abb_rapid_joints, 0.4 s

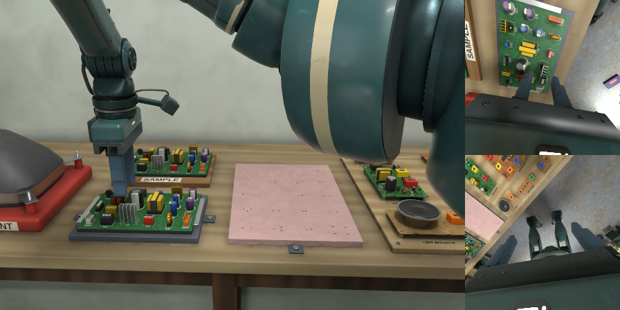R joints 131 20 -93 96 -50 97 -102, 352 -27 372, 0 0 -100, 0 -100 0, 110. L joints 38 130 -84 107 116 -48 -90, 126 615 83, 0 1 -100, -86 -51 -1, 37. Torso joints 333. Base. Camera -282 120 372, 78 52 -36, 55 -83 0
T_ROB_R: MoveAbsJ [131.2,19.6,-92.7,96.2,-50.1,96.7,-101.9], vmax, fine, tool0;
T_ROB_R: g_MoveTo 110.0;
T_ROB_L: MoveAbsJ [38.3,130.1,-84.3,107.0,115.7,-48.3,-90.3], vmax, fine, tool0;
T_ROB_L: g_MoveTo 36.9;
Set_torso [332.8];
Set_base [0.0,0.0,0.0];

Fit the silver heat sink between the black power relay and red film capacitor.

T_ROB_L: MoveAbsJ [40.6,131.3,-78.2,95.9,121.1,-61.5,-99.1], vmax, fine, tool0;
T_ROB_L: g_MoveTo 94.9;
Set_base [-0.1,-0.1,0.0];
